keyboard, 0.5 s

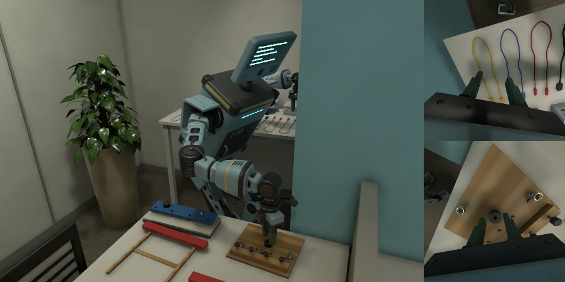R 166 754 918, 0 100 0, 37 0 -93, 38. L 503 616 1927, 0 100 1, -61 -1 79, 50. Base. Camera 1547, -2 38 92, 100 5 0

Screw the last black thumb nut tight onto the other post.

R> a1 f19 s2
